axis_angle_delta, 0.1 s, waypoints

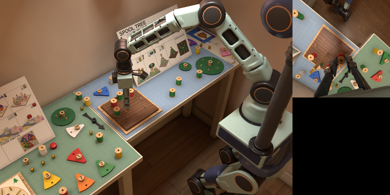R 458 350 127, -1 -1 -100, -81 58 0, 29. Base. Camera -345 927 1125, 54 -46 -70, -65 -76 0

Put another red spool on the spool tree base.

position: -0.1 -0.1 -2.7; rotation: 0.46 -0.35 0.81 0.1; gripper: 2.2
